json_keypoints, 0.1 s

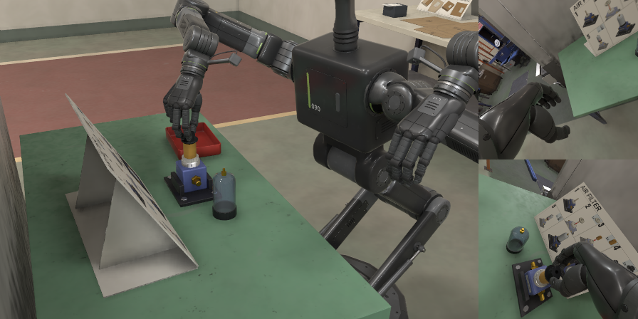R 497 -68 160, 0 0 -100, 85 53 0, 19, tips 15 30 124, 24 64 125, 6 64 125, -10 40 59, -21 40 53. L 350 458 242, 0 0 -100, -100 0 0, 52, tips 15 -13 124, 21 -80 125, 4 -80 125, -12 -81 122, -28 -83 109. Base. Camera 1033 918 652, -51 -73 -45, -82 57 0
{"right": {"points": [496.9, -68.0, 280.2, 480.8, -78.3, 160.1, 514.1, -57.6, 160.3], "thumb": [15.0, 30.0, 123.9], "index": [23.7, 64.5, 125.1], "middle": [5.9, 63.8, 125.0], "ring": [-9.5, 39.9, 59.0], "little": [-21.1, 39.9, 53.1]}, "left": {"points": [349.9, 457.9, 361.7, 313.8, 457.6, 241.7, 385.7, 457.6, 241.6], "thumb": [14.9, -13.4, 124.2], "index": [20.9, -80.3, 125.4], "middle": [4.1, -80.2, 125.2], "ring": [-12.4, -81.2, 121.6], "little": [-27.5, -83.0, 109.3]}, "base": [0.0, 0.0, 0.000]}

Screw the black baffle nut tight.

{"right": {"points": [497.1, -67.4, 279.1, 485.2, -72.1, 159.2, 508.1, -64.1, 159.1], "thumb": [16.0, 43.9, 119.9], "index": [22.8, 57.2, 122.9], "middle": [5.8, 56.5, 121.5], "ring": [-9.6, 40.0, 57.6], "little": [-20.7, 39.9, 52.5]}, "left": {"points": [350.1, 457.5, 361.7, 313.8, 457.5, 241.8, 386.0, 457.5, 241.7], "thumb": [15.4, -13.0, 124.2], "index": [20.9, -80.5, 125.4], "middle": [4.1, -79.8, 125.4], "ring": [-12.4, -80.4, 121.6]}}
